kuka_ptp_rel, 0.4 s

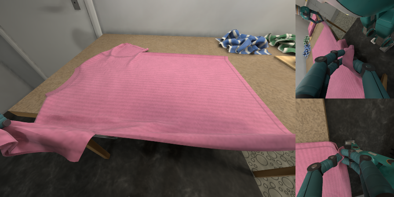R joints 59 85 -68 133 87 -79 -118, 264 -291 864, -19 0 -98, -98 -1 19, 0, tips 0 -14 143, 12 -2 144, -12 -2 142. L joints 90 113 -127 144 -38 21 112, 213 208 927, 11 -76 -64, -56 48 -68, 0, tips 0 6 146, 12 -7 148, -12 -4 148. Torso joints 483. Base. Head 6 49. Camera 186 8 1035, 66 7 -75, 10 -100 0

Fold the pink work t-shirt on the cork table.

R: PTP_REL {A1 2.81, A2 -3.30, A3 0.36, A4 -6.49, A5 5.97, A6 -4.98, A7 -3.58}
L: PTP_REL {A1 6.14, A2 -1.16, A3 5.00, A4 -2.49, A5 -3.84, A6 6.61, A7 27.88}
L: GRIP(0.3)
